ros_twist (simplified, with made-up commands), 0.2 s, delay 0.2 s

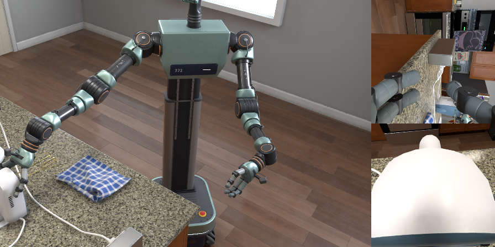R 637 -777 1056, 48 -52 -70, -74 -67 0, 101, tips 0 -60 146, 12 58 147, -12 58 147. L 726 38 1036, 53 -81 -24, 10 -22 97, 28, tips 0 23 145, 12 -22 146, -12 -22 146. Camera 1742 -362 2061, -81 17 -56, 17 98 6

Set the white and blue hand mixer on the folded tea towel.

right_twist: {linear: {x: 0.006, y: 0.002, z: 0.044}, angular: {x: 0.00, y: 0.00, z: 0.00}}
right_gripper: {position: 0.087}
right_thumb: {thumb_x: 0.000, thumb_y: 0.000, thumb_z: 0.000}
right_index: {index_x: 0.000, index_y: 0.000, index_z: 0.000}
right_middle: {middle_x: 0.000, middle_y: 0.000, middle_z: 0.000}
left_twist: {linear: {x: 0.000, y: 0.000, z: 0.000}, angular: {x: 0.00, y: 0.00, z: 0.00}}
left_gripper: {position: 0.028}
left_thumb: {thumb_x: 0.000, thumb_y: 0.000, thumb_z: 0.000}
left_index: {index_x: 0.000, index_y: 0.000, index_z: 0.000}
left_middle: {middle_x: 0.000, middle_y: 0.000, middle_z: 0.000}
